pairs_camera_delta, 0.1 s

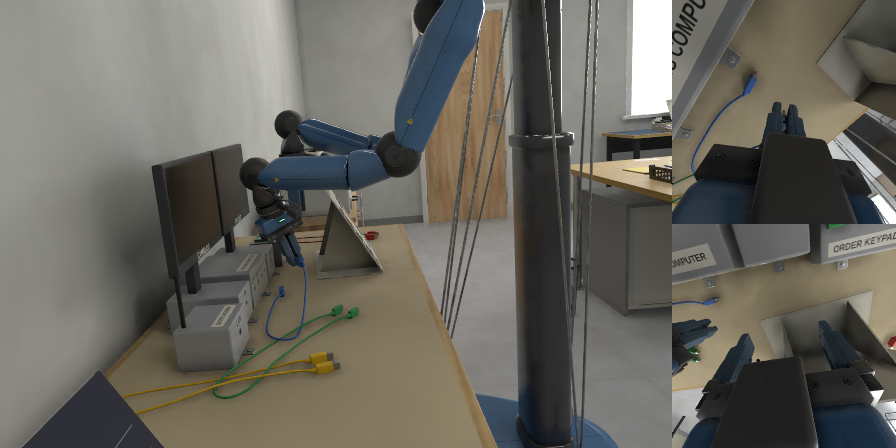R -100 -37 1423, 9 98 20, 4 -20 98, 94. L -98 82 1276, 36 87 34, 79 -48 38, 10. Base. Camera 411, -9 -98 -20

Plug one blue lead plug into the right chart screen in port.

R: position x=+0 y=+3 z=-14 rotation rx=-2.9 ry=+0.4 rz=-0.5 grip=-40 | L: position x=-2 y=-5 z=-8 rotation rx=+4.2 ry=-12.1 rz=-10.3 grip=-10 | base forward=+0 left=+0 turn_left=+0.0
